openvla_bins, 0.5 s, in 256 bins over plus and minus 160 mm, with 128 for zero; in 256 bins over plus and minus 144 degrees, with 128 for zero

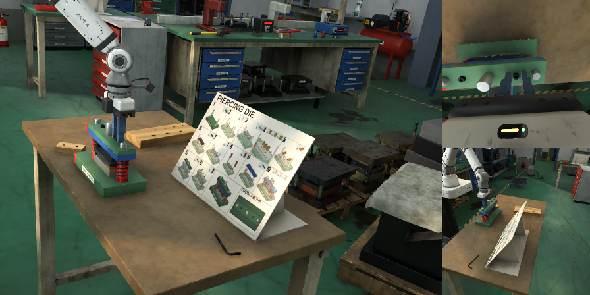R -294 -32 1339, -11 93 36, 56 36 -74, 21. Base. Camera 652, 11 -92 -37

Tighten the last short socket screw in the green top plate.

128 128 128 134 75 107 48 128 128 128
